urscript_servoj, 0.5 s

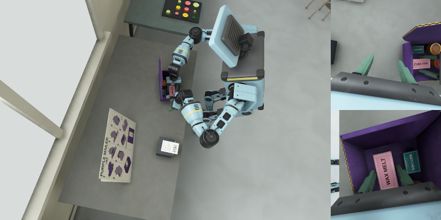R joints 110 2 -100 78 95 -61 -33, 476 117 24, -9 33 -94, 96 27 0, 58. L joints 115 69 -88 128 70 -80 61, 467 301 133, 34 1 -94, 0 -100 -1, 67. Torso joints 390. Base. Camera 508 921 1464, -1 -40 -92, -98 -19 9
servoj([1.9185, 0.0426, -1.7513, 1.3545, 1.6623, -1.0564, -0.5817]) # right
rq_move(120) # right
servoj([2.0008, 1.1963, -1.5398, 2.2421, 1.2304, -1.3977, 1.0700]) # left
rq_move(101) # left
set_torso([0.390])
set_base([0.000, 0.000, 0.0000])

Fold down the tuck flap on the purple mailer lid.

servoj([1.9964, 0.0650, -1.7020, 1.4192, 1.7074, -1.1195, -0.5392]) # right
servoj([1.9962, 1.1964, -1.5429, 2.2420, 1.2263, -1.3943, 1.0711]) # left
set_torso([0.391])
set_base([0.000, 0.000, -0.0001])
